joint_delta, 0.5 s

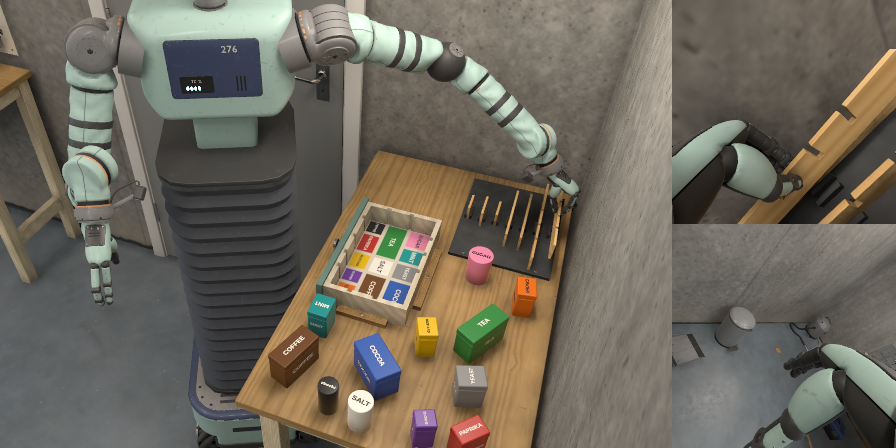R joints 18 13 -9 125 53 -129 66, 427 -192 265, 0 0 -100, 100 0 0, 81, tips 13 -10 103, 18 89 104, 3 90 105. L joints -29 67 2 50 84 -25 27, 101 813 85, 0 0 -100, -44 -90 0, 2, tips 13 -31 104, 18 -46 106, 3 -46 106. Torso joints 410. Base. Camera 1251 149 1136, -73 6 -68, 8 100 1

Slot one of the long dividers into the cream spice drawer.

R499501499499498502500500 L281471650889135351994499t501490497i499507498m500504498 B500500500
